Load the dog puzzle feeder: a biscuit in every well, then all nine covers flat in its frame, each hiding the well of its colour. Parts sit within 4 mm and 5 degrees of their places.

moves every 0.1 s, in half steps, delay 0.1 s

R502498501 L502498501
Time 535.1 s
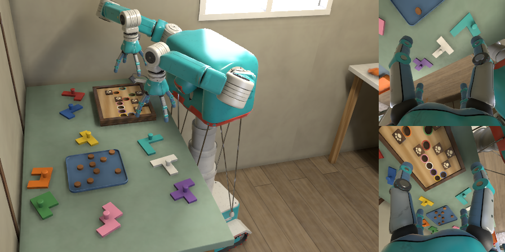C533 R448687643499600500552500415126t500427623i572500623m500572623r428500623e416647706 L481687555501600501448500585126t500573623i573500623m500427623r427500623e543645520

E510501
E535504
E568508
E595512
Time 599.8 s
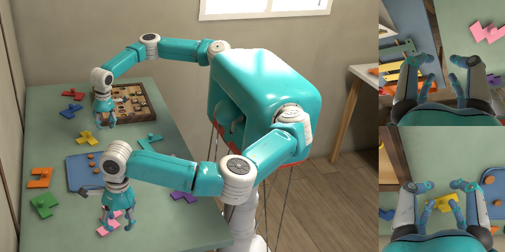C533 R425730593500600500452500412044t500472623i529500623m500529623r471500623e468667650 L463705438500600500423500564044t500529623i529500623m500471623r471500623e534658431

R488498372
R488500372
R488502376
R492514396
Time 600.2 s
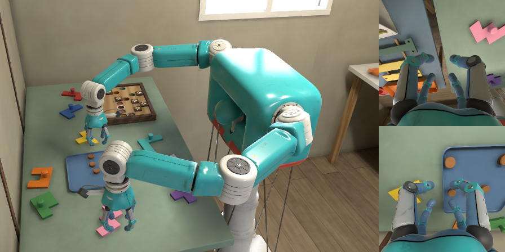C533 R422730565500600500452500412044t500472623i529500623m500529623r471500623e463669624 L463705438500600500423500564044t500529623i529500623m500471623r471500623e534658431

R494530420
R498540456
R500538486
R500524500
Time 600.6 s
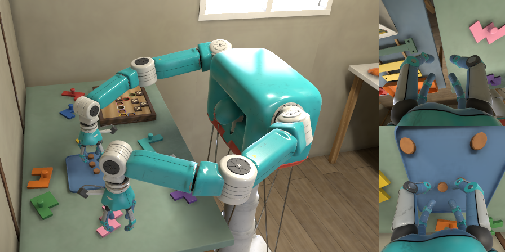C533 R420736547500600500452500412044t500472623i529500623m500529623r471500623e466673602 L463705438500600500423500564044t500529623i529500623m500471623r471500623e534658431

R502506502500502500500
hold
hold
R500508502t500503500i496500500m500496500r503500500
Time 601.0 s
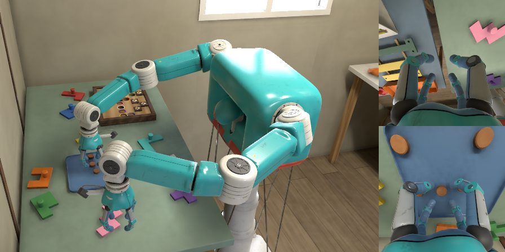C533 R420740547500600500451500413044t500472623i529500623m500529623r471500623e467675601 L463705438500600500423500564044t500529623i529500623m500471623r471500623e534658431

R498518500t500511500i488500500m500489500r511500500
R500516500t500511500m500489500r511500500
R500506500t500510500i489500500m500489500r512500500
Rt500503499i494500498m500494498r505500498
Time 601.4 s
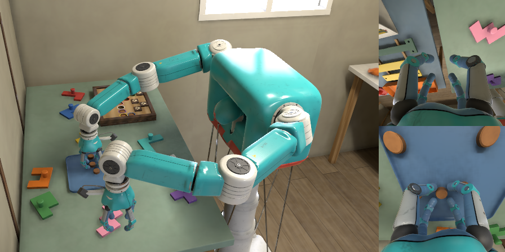C533 R419743547500600500451500413027t500480623i521500623m500521623r478500623e468677599 L463705438500600500423500564044t500529623i529500623m500471623r471500623e534658431

Rt500499500i497500500m500499500r502500500
Rt500504498i494500497m500494497r506500497
Rt500510496i487500494m500487494r513500494
Rt500514493i480500488m500480489r520500489
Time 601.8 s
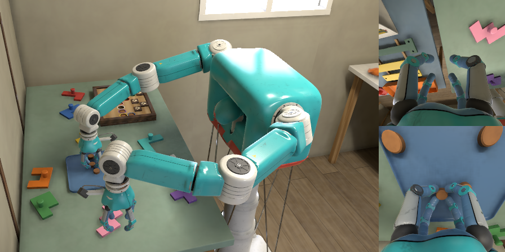C533 R419743547500600500451500413022t500483623i517500623m500518623r482500623e468677599 L463705438500600500423500564044t500529623i529500623m500471623r471500623e534658431

R502494502i480500489
R502478502t500512494
R502458502i481500490
R502444514e485466529
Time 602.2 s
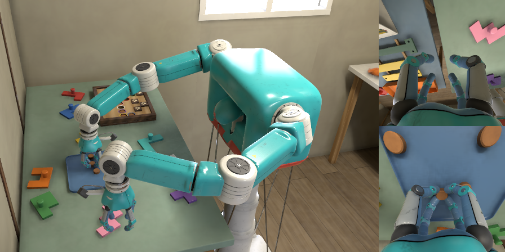C533 R419742547500600500451500413018t500485622i516500622m500516622r484500622e467676600 L463705438500600500423500564044t500529623i529500623m500471623r471500623e534658431

R506442532
R510456567
R515474599
R517488619
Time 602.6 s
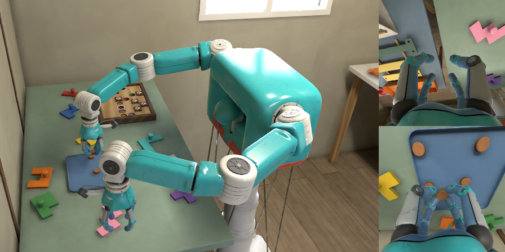C533 R420731554500600500451500413018t500485622i516500622m500516622r484500622e464670612 L463705438500600500423500564044t500529623i529500623m500471623r471500623e534658431

R520494624
R520498624
R520498626498498500500e527482619
R520498626e533480610
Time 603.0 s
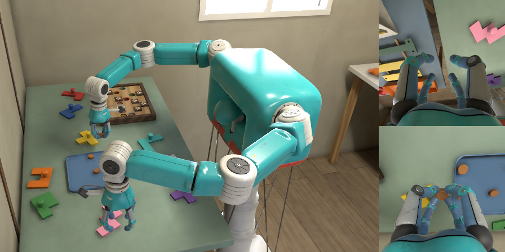C533 R424730581500600500451500413018t500485622i516500622m500516622r484500622e465669640 L463705438500600500423500564044t500529623i529500623m500471623r471500623e534658431

R520496626
R520496624
R520498626
R520498626
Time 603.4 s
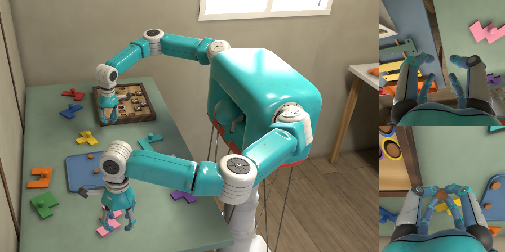C533 R429730608499600499452499412018t500485622i516500622m500516622r484500622e474664663 L463705438500600500423500564044t500529623i529500623m500471623r471500623e534658431

R520498626
R519498622
R518502615
R513512587
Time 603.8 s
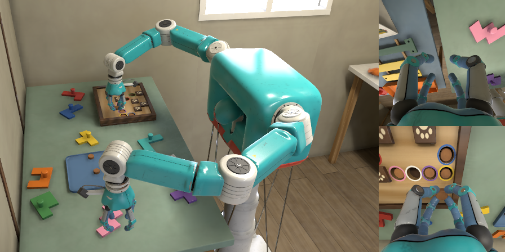C533 R433730635499600499452499412018t500485622i516500622m500516622r484500622e487659679 L463705438500600500423500564044t500529623i529500623m500471623r471500623e534658431

R510522557502500500500
R505526530e505498503
R502526510
R500518500
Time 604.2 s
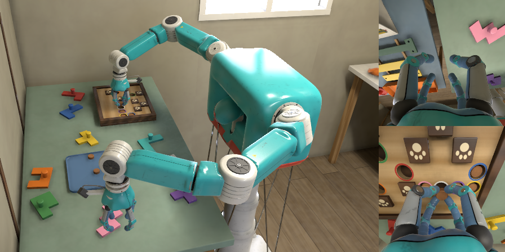C533 R435735649500600500452500412018t500485622i516500622m500516622r484500622e492657684 L463705438500600500423500564044t500529623i529500623m500471623r471500623e534658431

R504514499
hold
hold
hold
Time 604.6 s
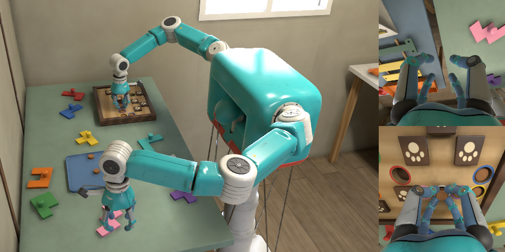C533 R435738649500600500452500412018t500485622i516500622m500516622r484500622e492658684 L463705438500600500423500564044t500529623i529500623m500471623r471500623e534658431

R500498500500498500500t500506497i490501496m500490496r510501496
Rt500501500i499500500m500499500r501500500
Rt500498500i501500500m500501500r499500500
R502496500t500497500i503500500m500503500r497500500
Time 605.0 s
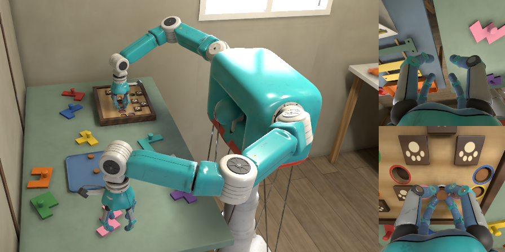C533 R435738649500600500453500412020t500484623i517500623m500517623r483500623e491658683 L463705438500600500423500564044t500529623i529500623m500471623r471500623e534658431

R502490500t500497500i504500500m500504500r496500500
R502482498t500492500i509500500m500508500r492500500
R500470486500502500500t500491500i510500500m500509500r491500500
R498460466
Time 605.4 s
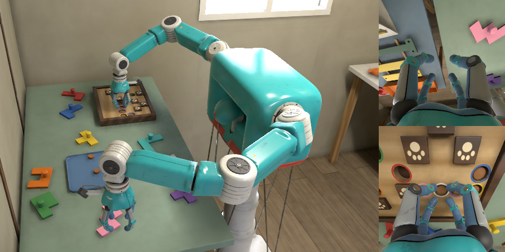C533 R435736648500600500452500412032t500477623i522500623m500523623r477500623e492657684 L463705438500600500423500564044t500529623i529500623m500471623r471500623e534658431

R493466426t500496500
R492478394
R492490373
R491494368
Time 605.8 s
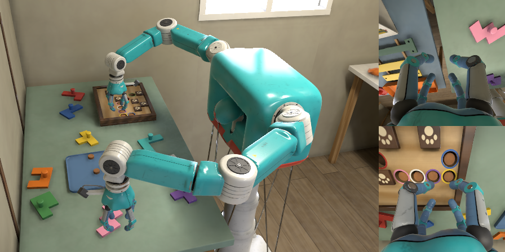C533 R433730630500600500452500412043t500472623i528500623m500528623r472500623e486658679 L463705438500600500423500564044t500529623i529500623m500471623r471500623e534658431

R491496368
R491498368e442520413
R491498368
R491496368
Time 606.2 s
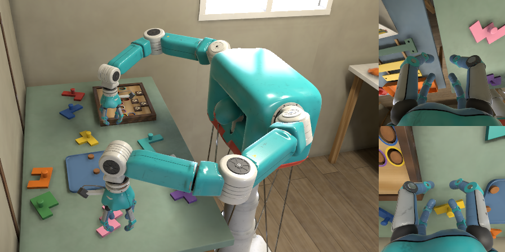C533 R431730602500600500452500412043t500472623i528500623m500528623r472500623e473664662 L463705438500600500423500564044t500529623i529500623m500471623r471500623e534658431

R491496370
R493498369
R491498370
R491498368
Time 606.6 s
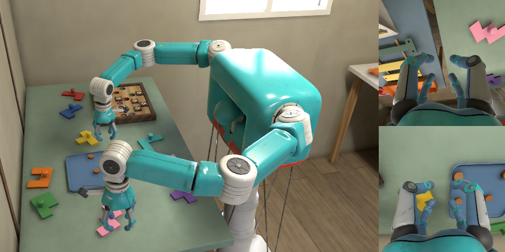C533 R428730573500600500452500412043t500472623i529500623m500528623r472500623e464669638 L463705438500600500423500564044t500529623i529500623m500471623r471500623e534658431

R493498369
R494500373
R494514394
R496530419
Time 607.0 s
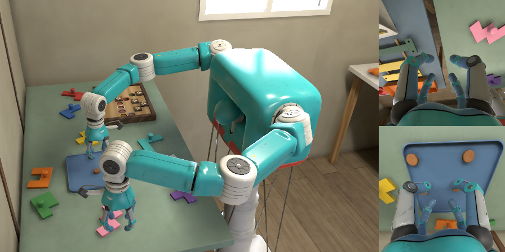C533 R426731545500600500452500412043t500472623i529500623m500528623r472500623e464671609 L463705438500600500423500564044t500529623i529500623m500471623r471500623e534658431

R499542458
R500540486
R500524500
hold
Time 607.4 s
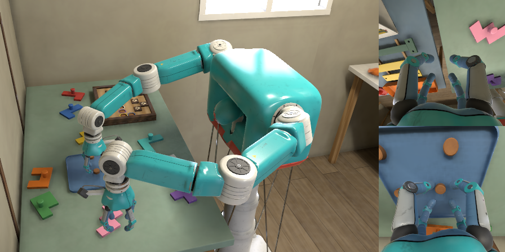C533 R425739537500600500452500412043t500472623i529500623m500528623r472500623e469675593 L463705438500600500423500564044t500529623i529500623m500471623r471500623e534658431

R502498502
hold
R500500502t500503500i496500500m500497500r503500500
R500508502t500511500i488500500m500489500r511500500
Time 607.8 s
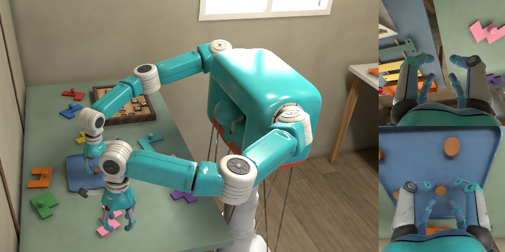C533 R425740537500600500452500412043t500472623i528500623m500528623r472500623e469676593 L463705438500600500423500564044t500529623i529500623m500471623r471500623e534658431

R501516504i488500500m500489500r511500500e504502497
R501512504t500510500i489500500m500489500r511500500
R500504502t500503499i494500498m500494498r506500498
R502502502t500499500i499500500m500499500r501500500
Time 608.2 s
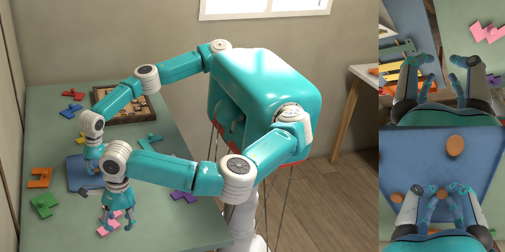C533 R425743538500600500452500412021t500483623i517500624m500518623r482500623e470676593 L463705438500600500423500564044t500529623i529500623m500471623r471500623e534658431

Rt500504498i492500496m500493497r507500497
Rt500510495i485500492m500486493r515500493
Rt500513494i480500489m500481490r520500490
Rr519500490
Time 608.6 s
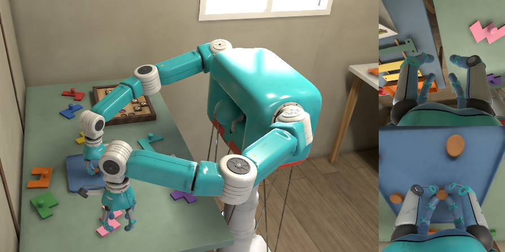C533 R425743538500600500452500412019t500484622i516500622m500516622r483500623e470676593 L463705438500600500423500564044t500529623i529500623m500471623r471500623e534658431

R502494500
R502478500
R502460502
R502444514
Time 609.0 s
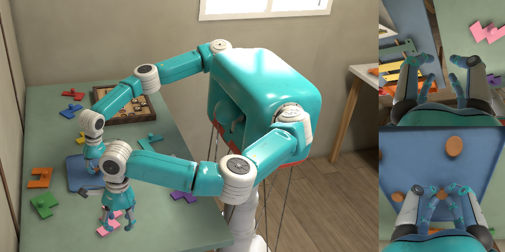C533 R425740538500600500452500412018t500484622i515500622m500516622r484500622e470676593 L463705438500600500423500564044t500529623i529500623m500471623r471500623e534658431

R503440530
R507454566
R513474597
R517490619
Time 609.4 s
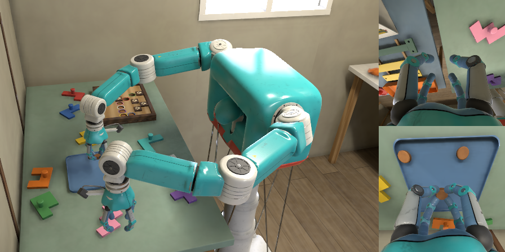C533 R426731548499600500452500412018t500484622i515500622m500516622r484500622e465670605 L463705438500600500423500564044t500529623i529500623m500471623r471500623e534658431

R518494625e497490633
R518496625e508484628
R518496625
R518498627
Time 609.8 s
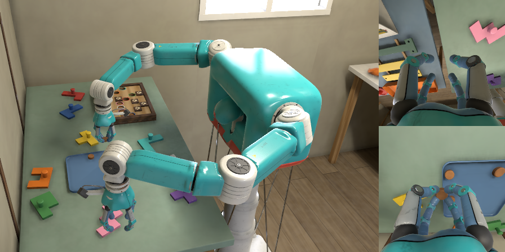C533 R430730574499600500452500412018t500484622i515500622m500516622r484500622e464668634 L463705438500600500423500564044t500529623i529500623m500471623r471500623e534658431

R518498627
R518498627
R518496627
R516496627
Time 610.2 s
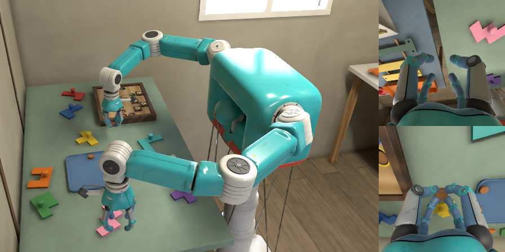C533 R434730602500600500452500412018t500484622i515500622m500516622r484500622e471666658 L463705438500600500423500564044t500529623i529500623m500471623r471500623e534658431

R518498627
R518498627e562464574
R518498625e564462566
R518498625e562462554
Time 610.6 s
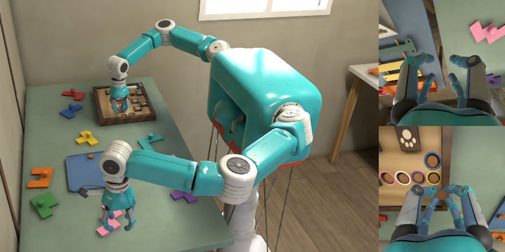C533 R437730629500600500452500412018t500484622i515500622m500516622r484500622e484659677 L463705438500600500423500564044t500529623i529500623m500471623r471500623e534658431

R518498627
R518496627
R518496627
R517500623
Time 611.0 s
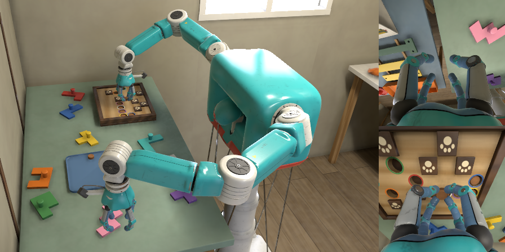C533 R441730656500600500452500412018t500484622i515500622m500516622r484500622e498651688 L463705438500600500423500564044t500529623i529500623m500471623r471500623e534658431

R516504613
R513514587
R508524557
R505528528
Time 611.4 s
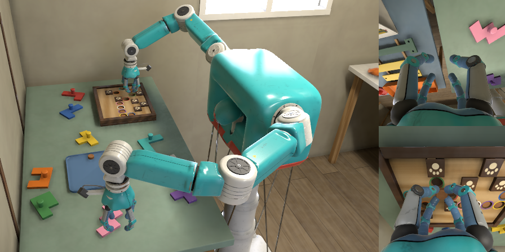C533 R444733678500600500452500412018t500484622i515500622m500516622r484500622e506647692 L463705438500600500423500564044t500529623i529500623m500471623r471500623e534658431

R503526508
R502518502t500512494i482501491
R502512500
hold
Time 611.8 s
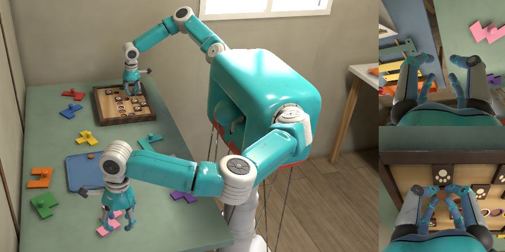C533 R444738680500600500452500412018t500484622i515500622m500516622r484500622e506649692 L463705438500600500423500564044t500529623i529500623m500471623r471500623e534658431

hold
R502502498
R504502497
hold
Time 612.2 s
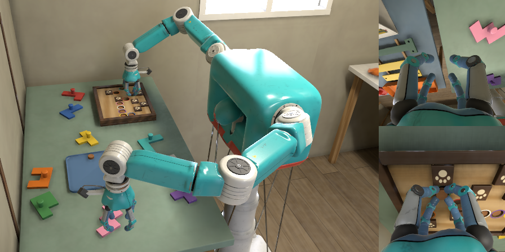C533 R444738680500600500452500412018t500484622i515500623m500516622r484500622e505649692 L463705438500600500423500564044t500529623i529500623m500471623r471500623e534658431

R504502497
hold
hold
R504502499498498500500t500509496i486501494m500486494r514501493
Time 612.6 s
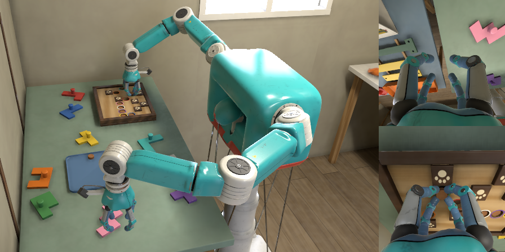C533 R444738680500600500452500412018t500484622i515500622m500516622r484500622e505649692 L463705438500600500423500564044t500529623i529500623m500471623r471500623e534658431

Rt500503499i495500498m500495498r505500498
Rt500499500i501500500m500501500r499500500
R504500499t500498500i502500500m500502500r498500500
R504494499t500497500i503500500m500503500r497500500
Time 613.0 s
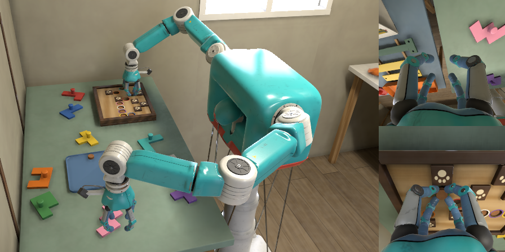C533 R444738679499600500452499412021t500483622i516500623m500517623r482500623e506649692 L463705438500600500423500564044t500529623i529500623m500471623r471500623e534658431

R502486498t500496500i505500500m500504500r496500500
R500470486t500489500i514500500m500509500r490500500
R494458468t500488500i511500500m500509500r491500500
R484464432t500493500
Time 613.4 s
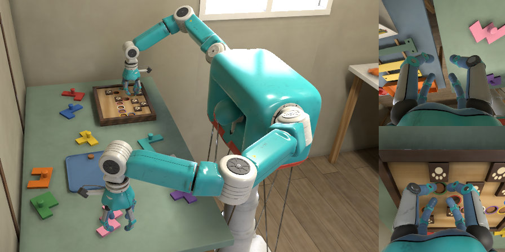C533 R444734677499600500452499412035t500475622i524500623m500523623r476500623e506648692 L463705438500600500423500564044t500529623i529500623m500471623r471500623e534658431

R474476399
R471488379t500501501e445528473
R470494373e435530463
R469498371e434538457
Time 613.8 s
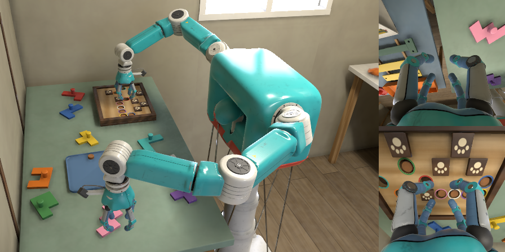C533 R438730655500600500452499412044t500471623i529500623m500528623r471500623e499651689 L463705438500600500423500564044t500529623i529500623m500471623r471500623e534658431

R471498369e427542444
R469496371
R469496371
R471496371500500500500
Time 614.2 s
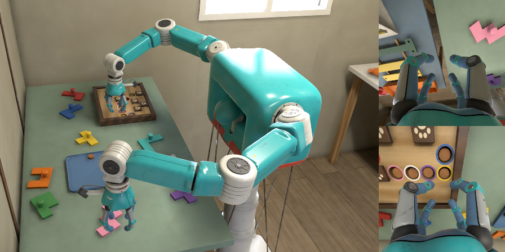C533 R431730627500600500452500412043t500472623i529500623m500528623r471500623e484659677 L463705438500600500423500564044t500529623i529500623m500471623r471500623e534658431

R471498371
R471498371
R471498371
R472496373
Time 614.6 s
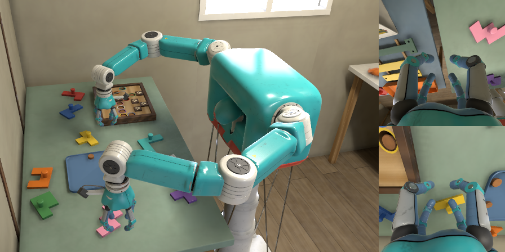C533 R425730599500600500452500412043t500472623i529500623m500528623r471500623e471666657 L463705438500600500423500564044t500529623i529500623m500471623r471500623e534658431

R472496373
R472498373e475506370
R474502377e486504364
R478516398
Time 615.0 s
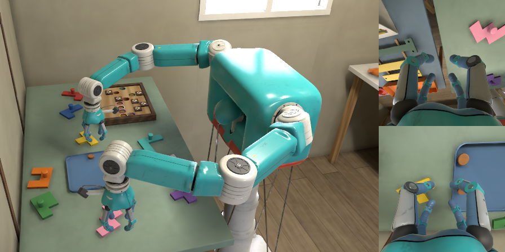C533 R418730572500600500452500412043t500472623i529500623m500528623r471500623e463669631 L463705438500600500423500564044t500529623i529500623m500471623r471500623e534658431

R485532424
R491542459
R498540486
R502526502
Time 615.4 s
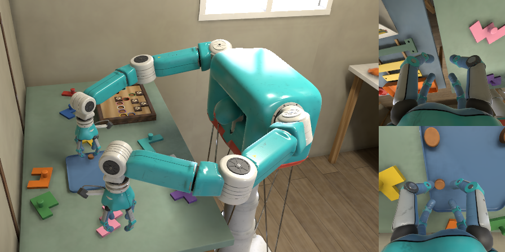C533 R414738558500600500452500412043t500472623i529500623m500528623r471500623e465673609 L463705438500600500423500564044t500529623i529500623m500471623r471500623e534658431

hold
hold
hold
R507506503t500509500i493500501m500493501r507500501
